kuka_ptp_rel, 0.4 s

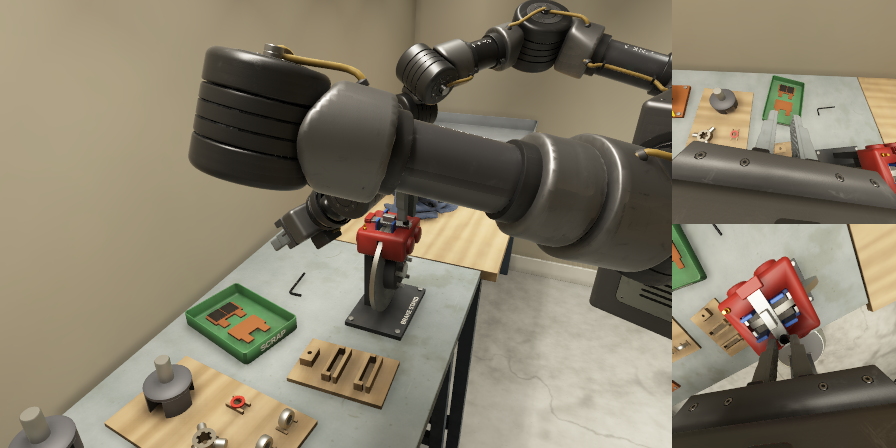R joints 108 -13 -109 70 -74 24 170, 531 64 255, 0 0 -100, 6 -100 0, 18. L joints 119 52 -124 133 -65 -42 -8, 553 354 299, 74 10 -66, 13 -99 0, 19. Torso joints 793. Base. Camera -22 751 687, 66 -59 -46, -68 -74 -3

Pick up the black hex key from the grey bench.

R: PTP_REL {A1 1.31, A2 -0.09, A3 0.37, A4 -0.48, A5 -0.73, A6 1.34, A7 -0.53}
R: GRIP(37.5)
L: PTP_REL {A1 -0.09, A2 0.00, A3 0.02, A4 -0.12, A5 0.10, A6 0.00, A7 -0.14}
